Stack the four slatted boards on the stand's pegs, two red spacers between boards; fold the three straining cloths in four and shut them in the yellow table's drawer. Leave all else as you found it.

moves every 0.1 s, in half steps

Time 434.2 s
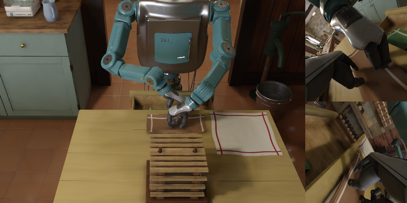C538 R527739526500596472600500502016t515525624i515568625m506544574e449703581 L525738508500600492600500502016t515475624i515431625m506457574e579684573

R501504498 L500502500
R501504498 L500504500
R501504498 L500506500
R500504500 L500506500
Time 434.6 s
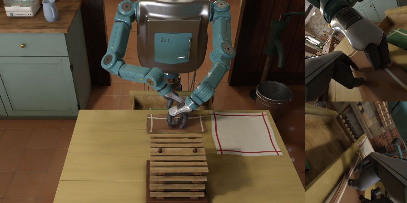C538 R527739525500596472600500502016t515525624i515568625m506544574e449703581 L525739508500600492600500502016t515475624i515431625m506457574e579684573

R500504500 L500504500
R501504498 L500504500
L500506500
hold
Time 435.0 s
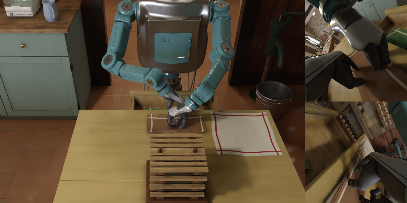C538 R527740525501596472600500502016t515525624i515568625m506544574e449703581 L525740508500600492600501502016t515475624i515432625m506457574e578684573

hold
Ri499501501
L501506498i499499500
Rt500500501
R499506497 L500504500501500498500
